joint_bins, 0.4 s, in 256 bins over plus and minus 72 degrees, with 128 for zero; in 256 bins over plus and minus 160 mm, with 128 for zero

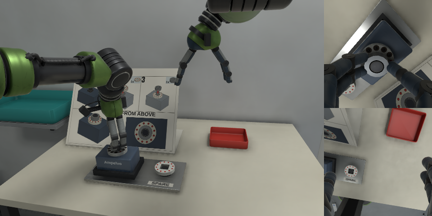R joints -1 32 66 40 -102 78, 657 -143 262, 9 1 -100, 30 -95 2, 126, tips 0 -75 146, 12 74 147, -12 74 147. L joints -23 9 72 -38 -64 -108, 535 97 100, 0 -1 -100, 79 61 0, 27, tips 0 21 145, 12 -23 146, -12 -23 146. Torso joints 836. Base. Camera -17 -187 419, 91 23 -34, 23 -97 -5

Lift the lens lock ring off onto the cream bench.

128 128 128 128 128 128 255 128 128 128 128 128 128 128 128 128 129 147 101 137 82 198 24 128 128 128 128 128 128 128 128 128 128 128 128 128
